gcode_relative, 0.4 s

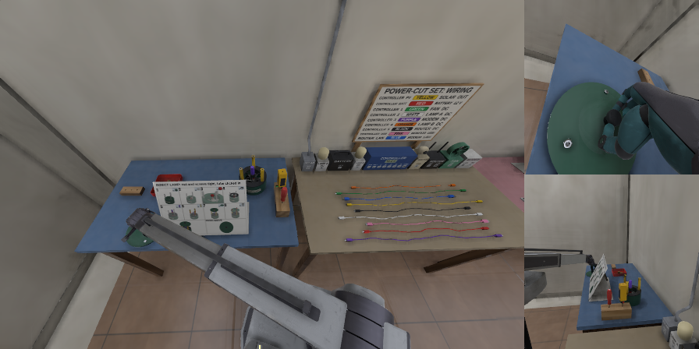R 218 878 22, 0 0 -100, 27 96 0, 5, tips 18 29 104, 18 65 105, 7 31 73, -8 28 67, -17 31 57. Base. Camera 28 193 893, 62 17 -77, 27 -96 0

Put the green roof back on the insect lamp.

G91 G1 X-0.4 Y-0.2 Z26.9 A-0.1 B0.0 C-1.0 S0.0
M100 (middle) 0.0 1.0 -1.4
M100 (ring) 0.1 0.1 -1.0
M100 (little) -0.2 1.2 -0.8
